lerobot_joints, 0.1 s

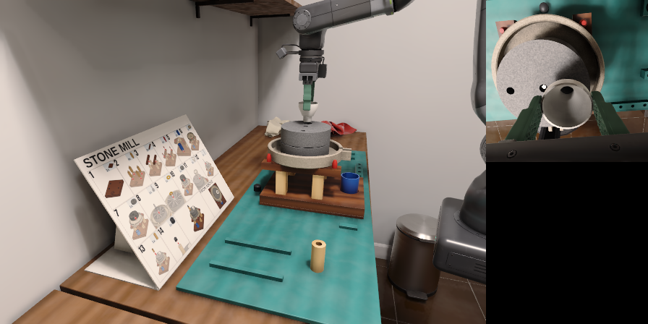R joints -6 26 75 0 79 -9, 553 -17 1091, 0 0 -100, 25 -97 0, 57. Torso joints 446. Camera 206 862 1258, 52 -78 -35, -84 -55 -2
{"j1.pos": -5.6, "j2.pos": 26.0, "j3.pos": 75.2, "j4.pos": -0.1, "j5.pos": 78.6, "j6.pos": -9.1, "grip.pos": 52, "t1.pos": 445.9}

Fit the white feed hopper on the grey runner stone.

{"j1.pos": -5.3, "j2.pos": 26.1, "j3.pos": 75.9, "j4.pos": 0.0, "j5.pos": 77.4, "j6.pos": -8.8, "grip.pos": 43, "t1.pos": 445.9}
